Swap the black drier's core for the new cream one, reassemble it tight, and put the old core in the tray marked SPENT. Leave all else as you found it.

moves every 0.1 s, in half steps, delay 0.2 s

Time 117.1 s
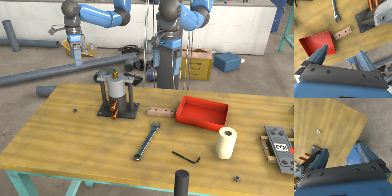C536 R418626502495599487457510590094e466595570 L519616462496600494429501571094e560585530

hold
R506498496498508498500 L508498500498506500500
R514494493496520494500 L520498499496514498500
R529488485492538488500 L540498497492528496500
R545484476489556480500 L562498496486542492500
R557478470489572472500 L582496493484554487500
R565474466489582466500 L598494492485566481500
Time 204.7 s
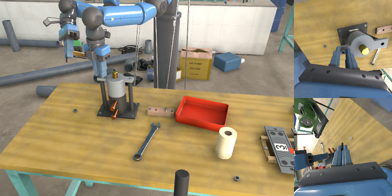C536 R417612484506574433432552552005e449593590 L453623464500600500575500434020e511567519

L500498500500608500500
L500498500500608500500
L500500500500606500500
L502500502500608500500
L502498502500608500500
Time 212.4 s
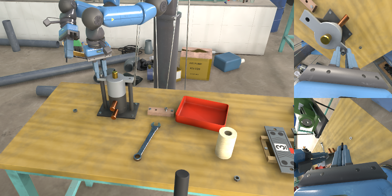C536 R417612484506574433432552552005e449593590 L453623463500600500403500474020e510567519

L500500502500580500500
L500500502500550500500
L502500500500508500500
L500500500500470500500
L500500500500432500500
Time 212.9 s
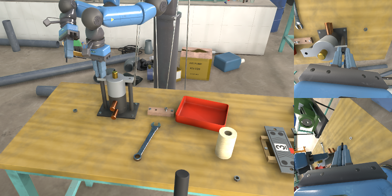C536 R417612484506574433432552552005e449593590 L453623463500600500410500543012e510567519

L500500500500404500500
L500500500500394500500
L500500500500394500500
L500500500498392500500
L500500500498392500500
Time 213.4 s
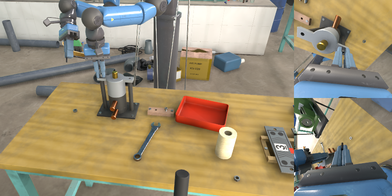C536 R417612484506574433432552552005e449593590 L453623463500600500409500459012e510567519

L500500500500392500500
L500500500500392500500
L500500500500392500500
L500500500500392500500
L500500500500392500500
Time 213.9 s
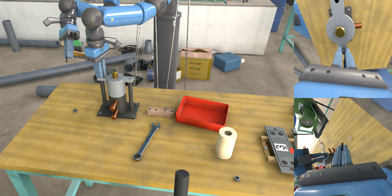C536 R417612484506574433432552552005e449593590 L453623463500600500478500403012e510567519

L500500500500392500500
L500500500500392500500
L500500500500392500500
L500500500500392500500
L500500500498392500500
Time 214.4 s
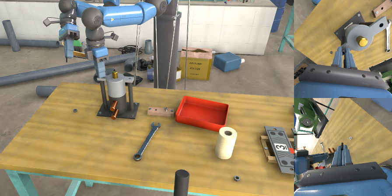C536 R417612484506574433432552552005e449593590 L453623463500600500572500430012e510567519

L500500500498392500500
L500500500500392500500
L500500500500392500500
L502500500500392500500
L502500502500392500500
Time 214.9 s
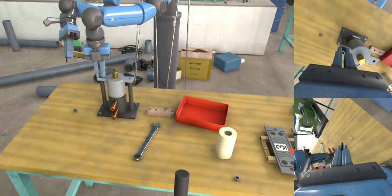C536 R417612484506574433432552552005e449593590 L453623463500600500597500525012e510567519

L500500500500392500500
L500500500500392500500
L500500500500392500500
L500500500500392500500
L500500500498396500500
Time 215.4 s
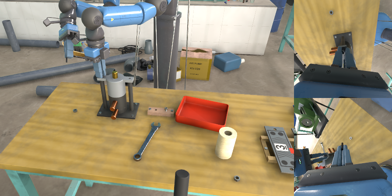C536 R417612484506574433432552552005e449593590 L453623463500600500529500596012e510567519

L502500500498418500500
L502498502500446500500
L500494500500474500500
L500492500500492500500
L500492500
